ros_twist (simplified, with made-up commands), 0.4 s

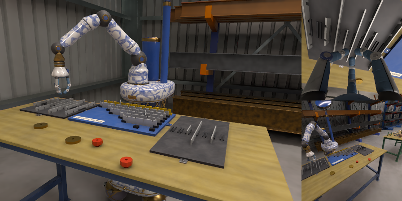R 452 -321 953, 0 1 -100, 21 98 1, 17, tips 0 -17 147, 15 8 146, -14 8 147. Base. Camera 1382 629 1207, -90 -36 -23, -38 93 3

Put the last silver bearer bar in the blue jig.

twist: {linear: {x: -0.028, y: -0.183, z: -0.040}, angular: {x: -0.02, y: 0.00, z: 0.44}}
gripper: {position: 0.017}
thumb: {thumb_x: 0.000, thumb_y: 0.000, thumb_z: 0.000}
index: {index_x: 0.000, index_y: 0.000, index_z: 0.000}
middle: {middle_x: 0.000, middle_y: 0.000, middle_z: 0.000}
cmd_vel: {linear: {x: 0.000, y: 0.000}, angular: {z: 0.000}}
